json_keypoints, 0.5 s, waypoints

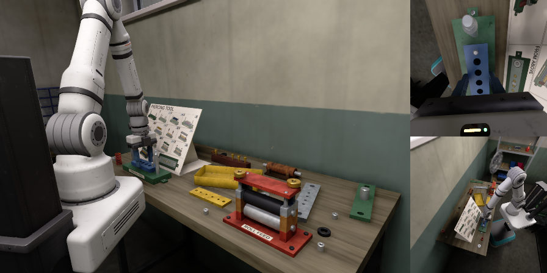R 418 5 49, -1 -1 -100, 82 -57 0, 47. Base. Camera -495 -453 402, 95 20 -25, 20 -98 -5
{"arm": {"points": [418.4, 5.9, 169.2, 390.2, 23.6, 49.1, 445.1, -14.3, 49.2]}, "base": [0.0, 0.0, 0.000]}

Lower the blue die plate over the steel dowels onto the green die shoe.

{"arm": {"points": [418.0, 5.3, 162.2, 394.4, 20.8, 42.1, 441.1, -11.3, 42.2]}}
